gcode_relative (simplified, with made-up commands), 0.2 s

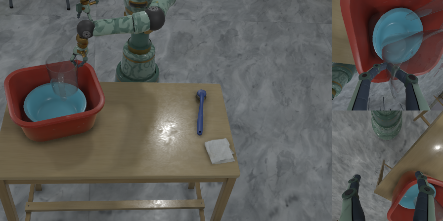R 324 -1 252, 0 0 -100, -3 100 0, 83, tips 0 -50 96, 0 49 97. L 510 201 249, 21 -10 -97, 88 -41 23, 0, tips 0 4 96, 0 -4 96. Camera 1210 1283 1399, -52 -45 -73, -73 68 10

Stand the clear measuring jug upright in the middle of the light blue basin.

T2 G91 G1 X21.7 Y-14.4 Z-33.9 A0.0 B0.3 C7.6 S0.0
